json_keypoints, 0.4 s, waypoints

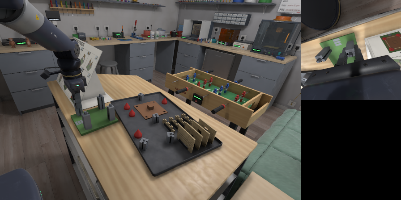R 364 346 73, 0 0 -100, 0 100 0, 23. Base. Camera 238 -267 429, 56 66 -50, 78 -62 6
{"arm": {"points": [364.5, 346.5, 192.9, 364.3, 324.3, 73.0, 364.2, 367.7, 72.9]}, "base": [0.0, 0.0, 0.000]}

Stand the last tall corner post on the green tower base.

{"arm": {"points": [364.3, 346.6, 184.8, 364.1, 329.1, 64.9, 364.0, 363.3, 64.8]}}
